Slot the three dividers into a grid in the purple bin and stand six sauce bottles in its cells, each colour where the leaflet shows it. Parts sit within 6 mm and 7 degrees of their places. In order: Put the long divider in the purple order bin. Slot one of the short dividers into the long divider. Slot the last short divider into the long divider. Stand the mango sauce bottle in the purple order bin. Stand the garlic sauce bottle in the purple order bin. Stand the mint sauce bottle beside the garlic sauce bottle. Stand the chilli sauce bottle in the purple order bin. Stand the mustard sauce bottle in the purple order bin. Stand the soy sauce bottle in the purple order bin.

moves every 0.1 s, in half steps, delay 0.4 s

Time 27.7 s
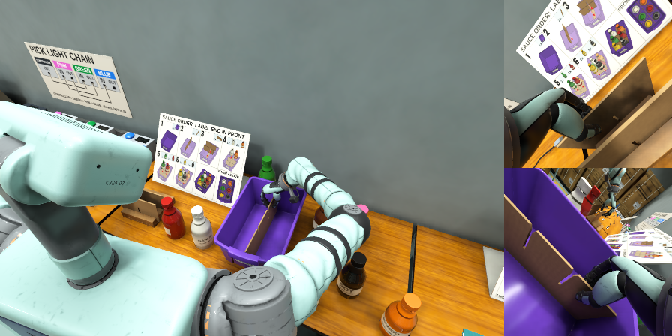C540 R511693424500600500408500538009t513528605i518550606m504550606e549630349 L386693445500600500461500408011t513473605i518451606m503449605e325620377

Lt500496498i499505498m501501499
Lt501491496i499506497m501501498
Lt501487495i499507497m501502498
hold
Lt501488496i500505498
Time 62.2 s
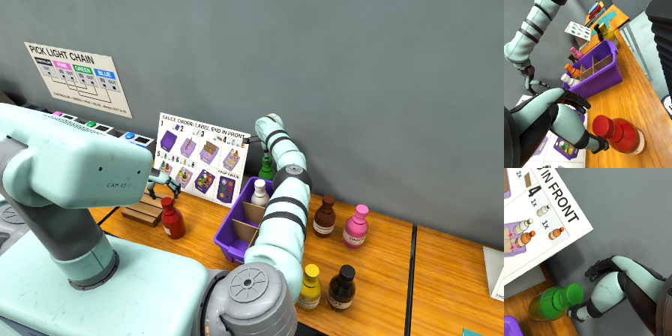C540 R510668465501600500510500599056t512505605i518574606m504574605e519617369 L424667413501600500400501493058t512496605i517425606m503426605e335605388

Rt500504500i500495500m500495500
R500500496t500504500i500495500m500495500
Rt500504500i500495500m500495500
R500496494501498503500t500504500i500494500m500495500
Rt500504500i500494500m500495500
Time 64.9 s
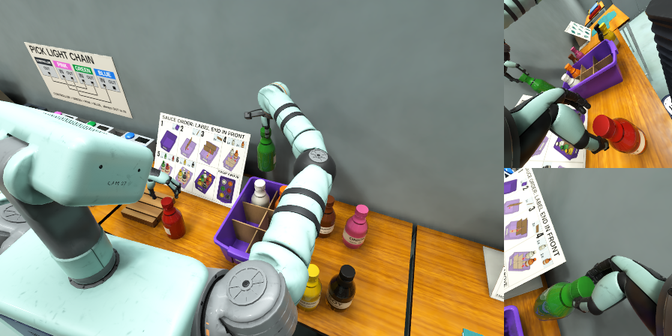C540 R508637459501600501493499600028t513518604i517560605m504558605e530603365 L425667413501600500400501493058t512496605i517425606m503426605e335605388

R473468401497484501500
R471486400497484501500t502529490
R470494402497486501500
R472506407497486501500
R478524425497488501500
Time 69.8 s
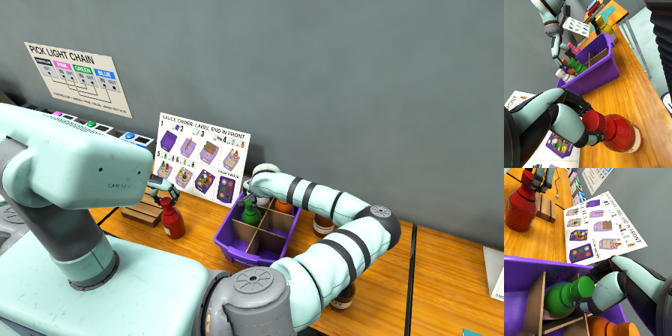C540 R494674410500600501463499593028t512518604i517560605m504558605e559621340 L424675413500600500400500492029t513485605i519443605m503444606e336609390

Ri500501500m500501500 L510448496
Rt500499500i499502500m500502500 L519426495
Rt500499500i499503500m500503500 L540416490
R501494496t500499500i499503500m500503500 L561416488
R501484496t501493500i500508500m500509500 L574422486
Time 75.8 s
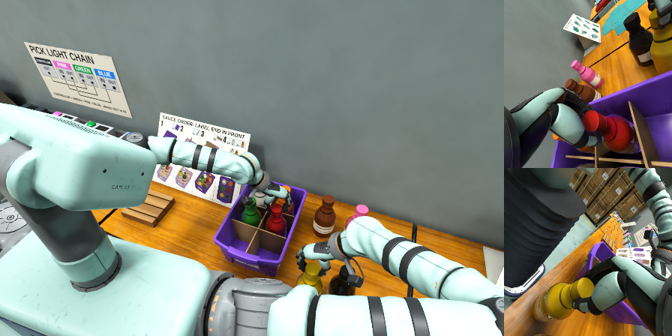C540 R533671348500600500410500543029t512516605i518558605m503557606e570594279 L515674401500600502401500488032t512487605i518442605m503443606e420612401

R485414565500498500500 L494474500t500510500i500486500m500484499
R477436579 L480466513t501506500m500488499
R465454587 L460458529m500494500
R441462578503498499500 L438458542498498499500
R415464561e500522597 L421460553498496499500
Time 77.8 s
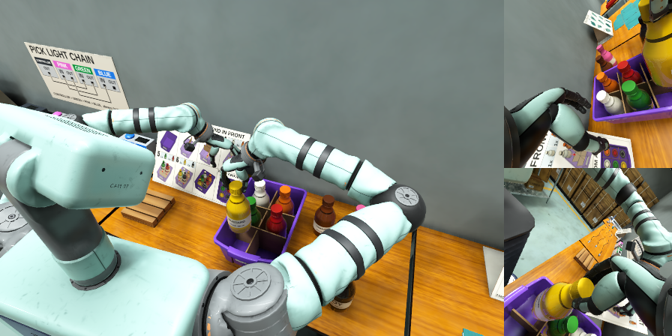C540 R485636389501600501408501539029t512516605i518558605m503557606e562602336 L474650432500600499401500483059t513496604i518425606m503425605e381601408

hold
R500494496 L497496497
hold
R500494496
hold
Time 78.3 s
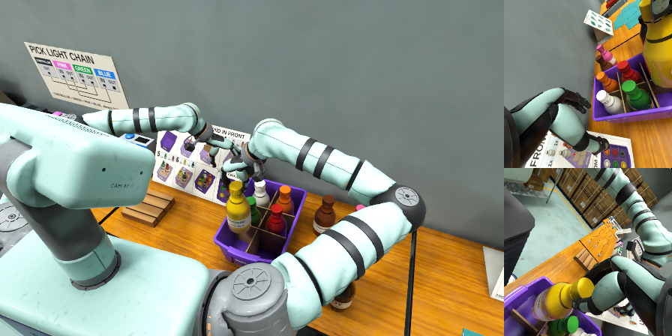C540 R484637389501600501408501539029t512516605i518558605m503557606e562603336 L474650432500600499402500483059t513496604i518425606m503425605e381601408

hold
R498504499
R498516499
R497534501
R497552501
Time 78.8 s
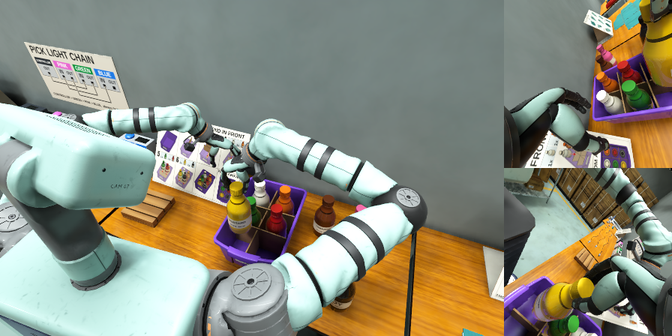C540 R485637389501600501408501539029t512516605i518558605m503557606e562603336 L474650432500600499402500483059t513496604i518425606m503425605e380601408

R498564499t504531489m501489495
R498570499
R499570497
R497570497
R497562497
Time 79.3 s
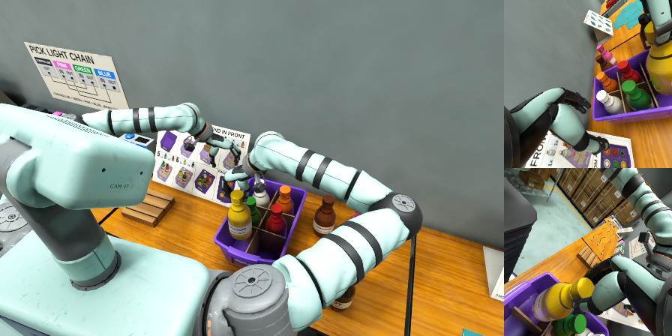C540 R485648390501600501408501539029t512516605i518558605m503557606e563608336 L474650432500600499402500483059t513496604i518425606m503425605e380601408

R499552497
R499536497
R497522497
R497514497
R499508497
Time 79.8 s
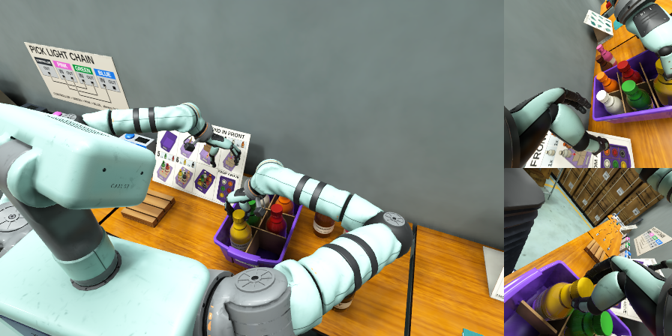C540 R485668390501600501408501539028t514516605i518558605m503557605e562621336 L474650432500600499402500483059t513496604i518425606m503425605e380601408

R499502497
hold
hold
hold
Rt501516496i499489497m500494498
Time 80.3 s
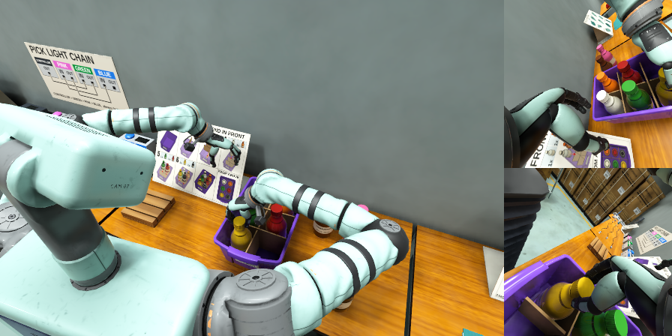C540 R485674390501600501408500539028t514516605i518558605m503557605e562626335 L474650432500600499402500483059t513496604i518425606m503425605e380601408

Rt499500500i500499500m500500501
Rt500499500i500501500m500501500
Rt500499500i500502500m500502500
Rt500499500i500502500m500502500
R499494497t500498500i500503500m500503500 L499498497
R499484497t500494500i500508500m500509500
R501474496t500491500i500512500m500513500
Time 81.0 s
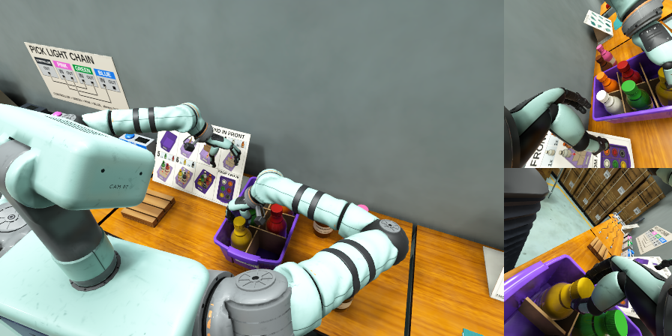C540 R485674390501600501408501539032t514514605i518560606m503558606e562626335 L473650432500600499402500483059t513496604i518425606m503425605e381601408

R516458493500504500500t499491500i500511500m500513500
R535450488500508500500t499495500
R563462478500512500500
R588478473500516500500
R598490470499518502500
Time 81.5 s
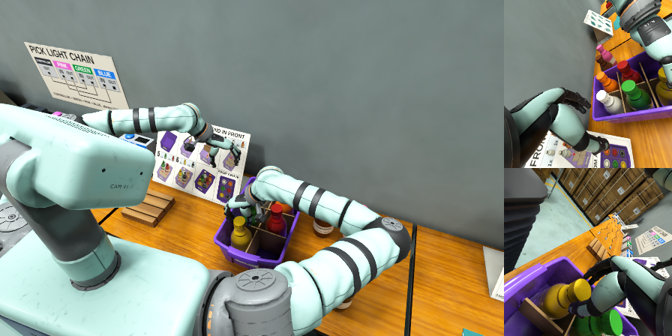C540 R485670390501600501408501540049t513507605i518570606m503569606e562624335 L474651432500600499402500483059t513496604i518425606m503425605e380601408

R599498468497518501500
R599502468498520499500
R596502469498522499500
R595502467498522499500
R594504464500520500500
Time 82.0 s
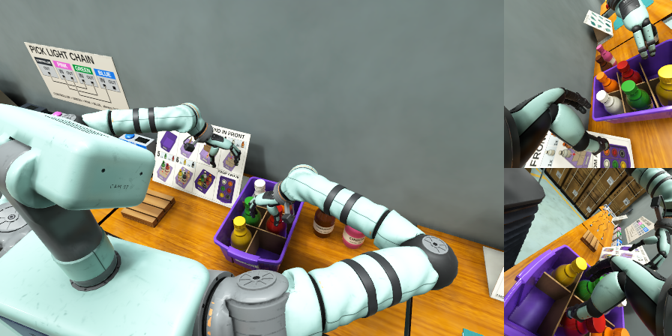C540 R507664383500600501415500552058t513504605i518574606m503575606e571615317 L474650432500600499402500483059t513496604i518425606m503425605e380601408

R592504457500520500500
R587504449498520499500
R570504431498520499500
R556502419498520499500
R542502420498516499500
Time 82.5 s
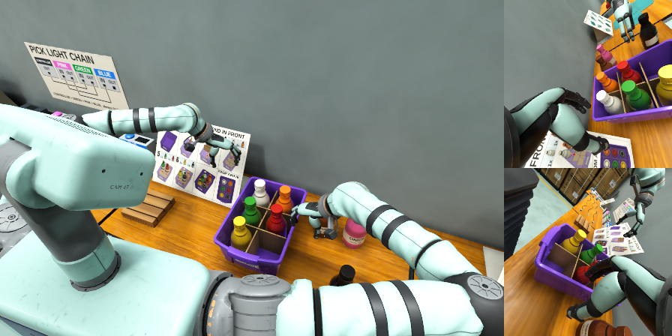C540 R534665374500600501427499568058t513504605i518574606m503575606e574606294 L474651432500600499402500483059t513496604i518425606m503425605e381601408

R534500430500512500500
R525500448500510500500
R517500464
R509500478498502499500
R504498489
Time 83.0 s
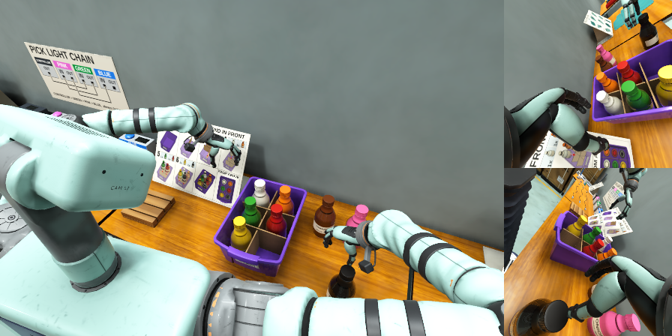C540 R552667355500600500440500580058t513504605i518574606m503575606e567588276 L474650431500600499402500483059t513496604i518425606m503425605e380601408

hold
R497496497
hold
hold
hold
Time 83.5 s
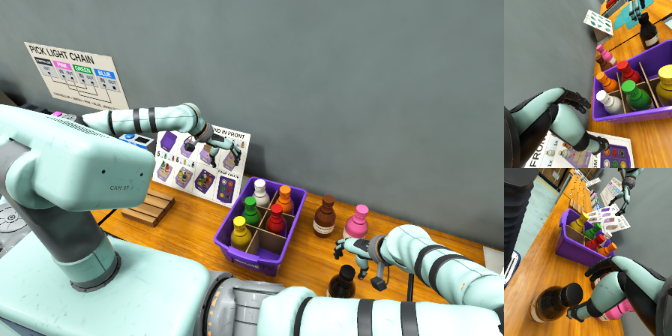C540 R556667348500600500443500582058t513504605i518574606m503575606e563581272 L474651432500600499402500483059t513496604i518425606m503425605e381602408

hold
hold
hold
R496496500
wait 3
R499504497t500503500i500497500m500495500
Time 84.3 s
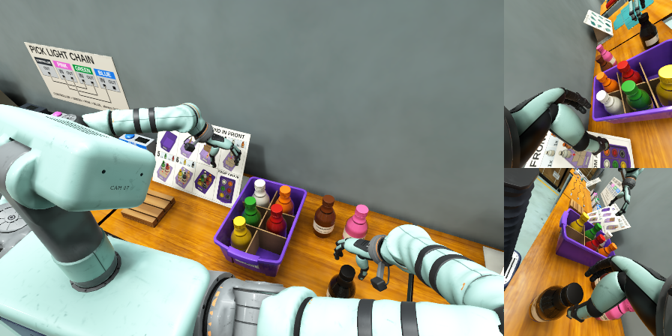C540 R556667348500600500443500582058t513504605i518574606m503575606e563581272 L474651432500600499402500483059t513496604i518425606m503425605e381601408

R499512497
R497522497t500503500i500497500
R497530497500502500500t500503500i500497500m500494500
R498526499t500503500i500496500m500494500
R496516499t500504500m500494500
R496506499i500496500m500494500
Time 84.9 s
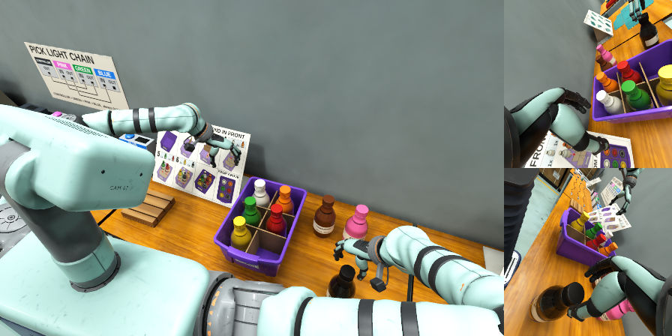C540 R556669348500600500443500582054t513505605i518572606m503571606e564582272 L474650432500600499402500483059t513496604i518425606m503425605e381601408

Rt500504500i500495500m500494500
Rt500504500i500495500m500494500
Rt500504500i500494500m500494500
Rt500505500i500494500m500494500
Rt500501500i500493500m500494500
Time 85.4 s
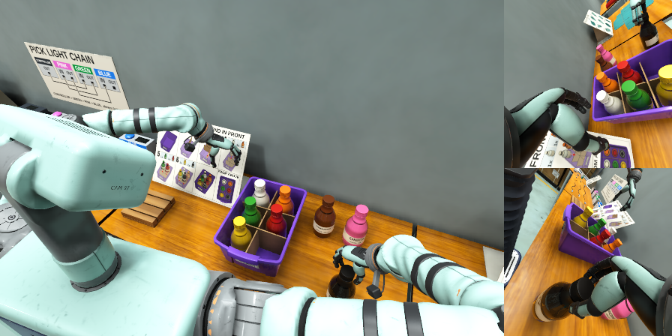C540 R556675348500600500444500583043t513510605i518568606m503563606e566586273 L474651432500600499402500483059t513496604i518425606m503425605e381601408

Rt500499500i500493500m500499499
Rt500503499i500498499m501497498
Rt501515498i499493498m501495498
Rt502526494i499487496m501491497
Ri499487496
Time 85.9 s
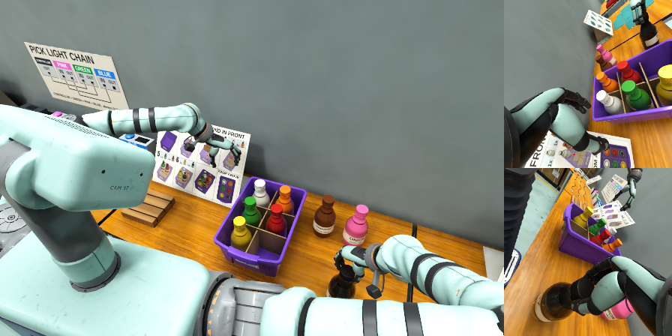C540 R556675348500600500444500583032t513513605i518559606m503556606e566586274 L474650432500600499402500483059t513496604i518425606m503425605e381601408

Ri500486496m500490497
R497494497
R497484497
R495472502
R489458522501496498500t502526493i498484495m501490496
R484444545503490499500t502528491i498482494m501489495
R477436564502486501500t503531490i499480493m500488495
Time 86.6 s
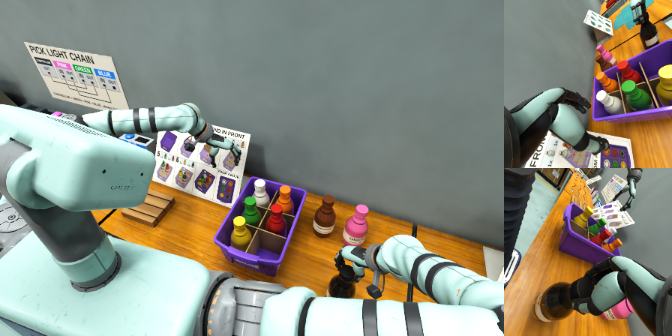C540 R556675348500600500444500583029t513515605i519558606m503555606e566586273 L474651432500600499402500483059t513496604i518425606m503425605e381601408

R471432573500484500500
R464430570500482500500i499480493
R452426561500480500500m501488495
R439424545503480499500e515526549
R430422530503480499500
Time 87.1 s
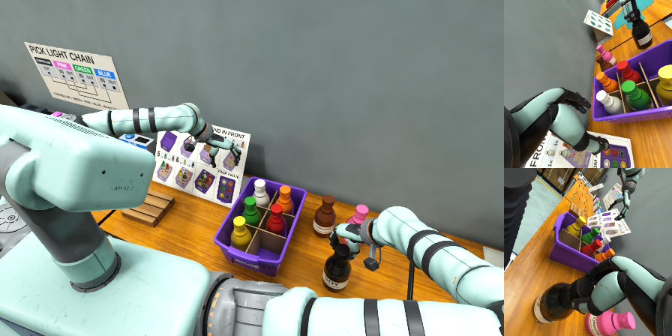C540 R552663359500600500437500578028t513515605i518557606m503555606e567587275 L474650432500600499402500483059t513496604i518425606m503425605e380601408

R423420521502480501500
R420424518500478500500
R420426518500478500500
R419430520502480501500
R412442521502480501500
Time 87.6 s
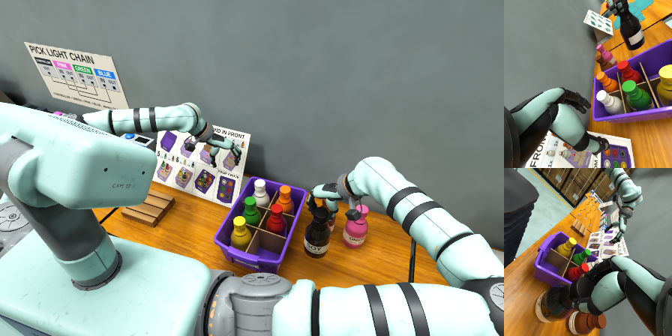C540 R537643373501600501424500565028t513515605i518558605m503555606e572596287 L474650432500600499402500483059t513496604i518425606m503425605e380601408

R408462520499482502500
R426500514499484502500
R448534507502486501500
R471542502502490501500
R490532498t501531490
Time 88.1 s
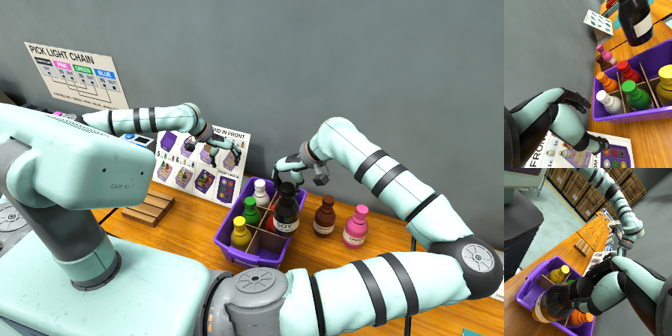C540 R515627378501600501412500548028t514515605i518558605m503555606e572599306 L474651432500600499402500483059t513496604i518425606m503425605e381601408

R499518497502498501500
R499506497
R497498497
hold
R496494499
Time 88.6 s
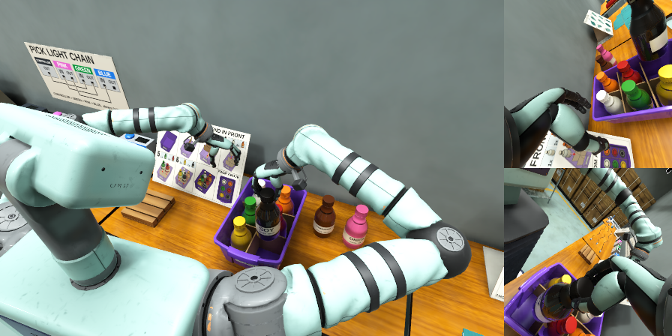C540 R505636381500600501408500540028t513515605i518558605m503555606e571605317 L474651432500600499402500483059t513496604i518425606m503425605e380601408

hold
R497496497
R497504497
R498514499
R497534503e501518503
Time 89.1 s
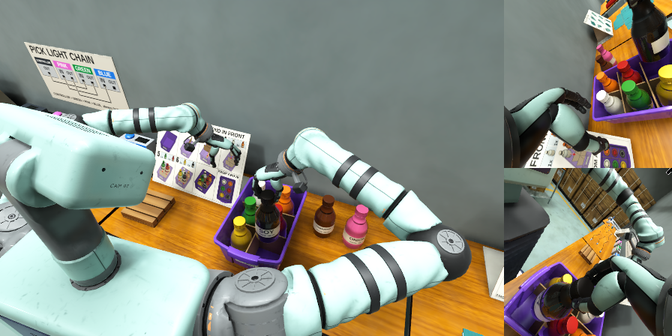C540 R505637381500600502408499539028t513515605i518558605m503555606e571606316 L474651432500600499402500483059t513496604i518425606m503425605e380601408

R494552504e497526507 Le501494503
R496564500e499536502
R496568499e497538501
R497574497e498544499
R497568497e496542500
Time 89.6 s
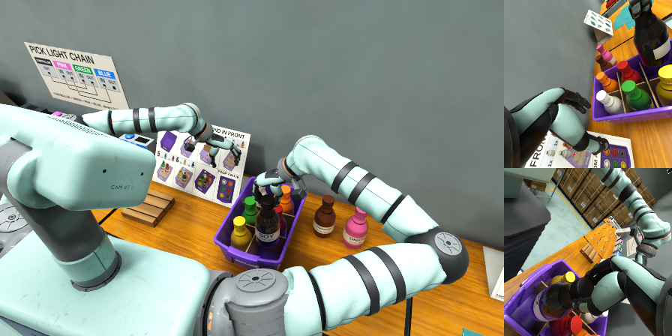C540 R505644381500600502408499539028t513515605i518558605m503555606e571608316 L474651432500600499402500483059t513496604i518425606m503425605e380601408

R497562497e496538499
R497552497
R497538497
R497522497
R499512497
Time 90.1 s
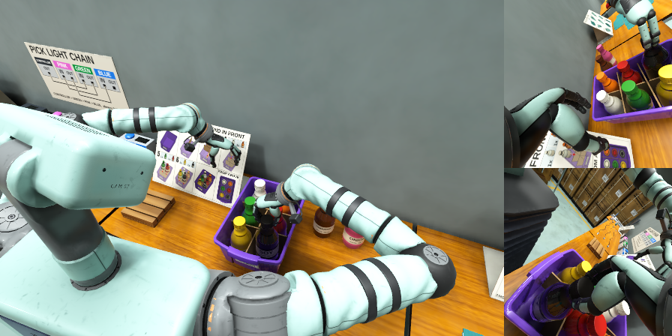C540 R505665381500600502408499539028t513515605i518558605m503555606e571620316 L474651432500600499402500483059t513496604i518425606m503425605e381600408

R499508497
R496502499
hold
hold
Rt501524494i499485496m501491497
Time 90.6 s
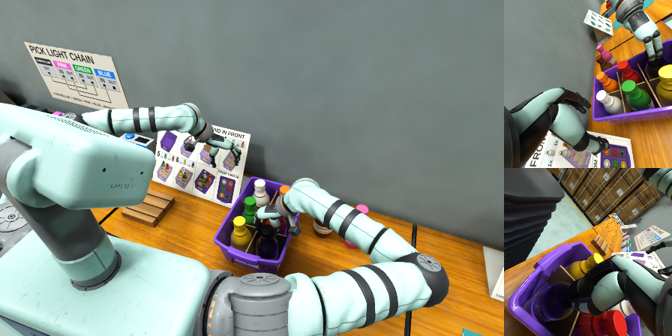C540 R505674381500600502408499540028t513515605i518558605m503555606e570626315 L474650432500600499402500483059t513496604i518425606m503425605e381600408

Rt500508499i500495499m500497499
Rt500499500i500501500m500501500
Rt500499500i500501500m500501500
Rt500499500i500502500m500502500
R499496497t500499500i500502500m500502500
R499484497t500496499i500506499m500507499
R501470498t500492499i500510499m500514499
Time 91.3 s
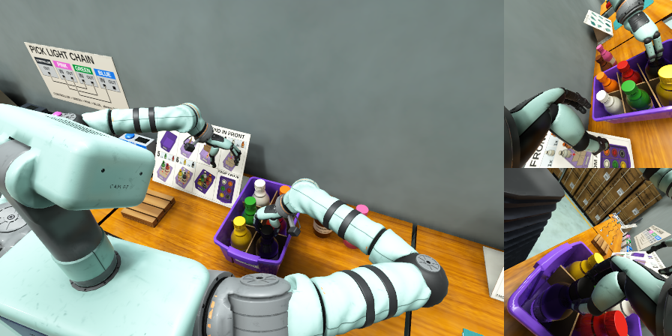C540 R505674381500600502408499540031t513513605i518559606m503556606e570626315 L474651432500600499402500483059t513496604i518425606m503425605e381601408

R519456495500498500500t500489500i500514500m501517500
R540446490498496499500t500494500i500510500m501512500
R563440486498496499500
R578438483497494501500t500501500
R576444483497494501500
R564452485498496499500
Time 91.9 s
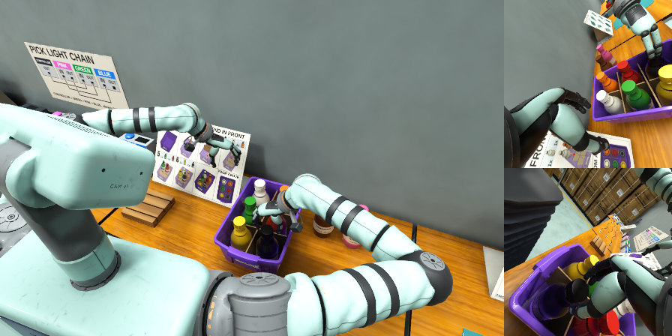C540 R507669381500600502408499539050t513506604i518569605m503569606e571622314 L474651432500600499402500483059t513496604i518425606m503425605e381601408

R545464490498498499500
R528476494498498499500
R514486497
R505492498
hold
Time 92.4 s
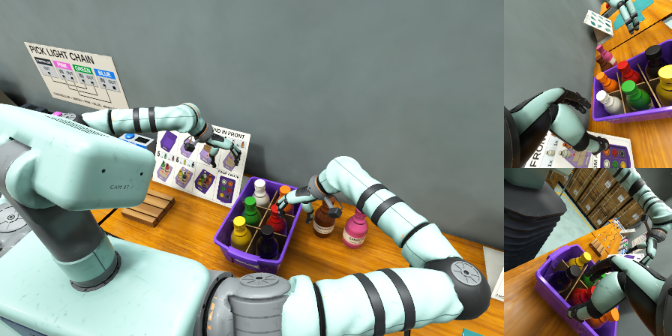C540 R526654377500600501406500535058t513504604i518574605m504575606e574611303 L474650432500600499402500483059t513496604i518425606m503425605e381601408

R499496497
hold
hold
hold
hold
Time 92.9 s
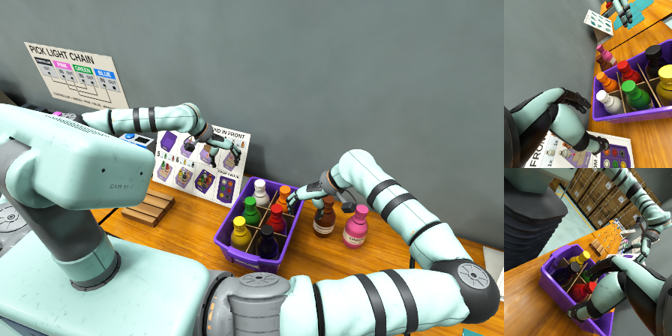C540 R531651377500600500406500534058t513504604i518574605m504575606e574609302 L474651432500600499402500483059t513496604i518425606m503425605e381601408

hold
hold
hold
hold
hold
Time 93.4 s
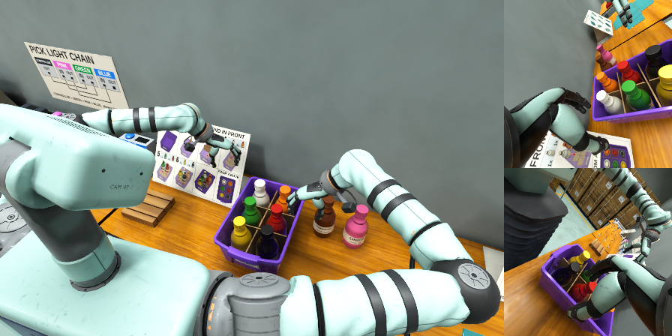C540 R531651376500600500406500534058t513504604i518574605m504575606e574609302 L474650432500600499402500483059t513496604i518425606m503425605e381601408

hold
hold
hold
hold
hold
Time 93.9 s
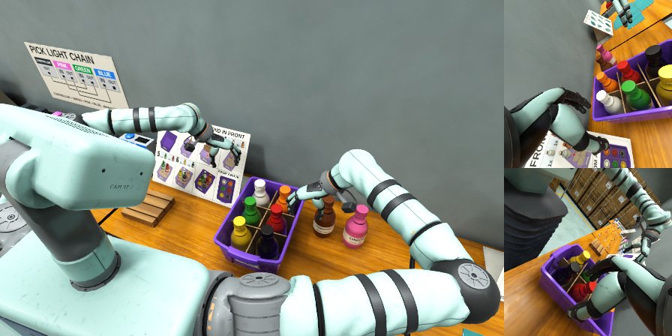C540 R531651376500600500406500534058t513504604i518574605m504575606e574609302 L474650432500600499402500483059t513496604i518425606m503425605e381601408

done
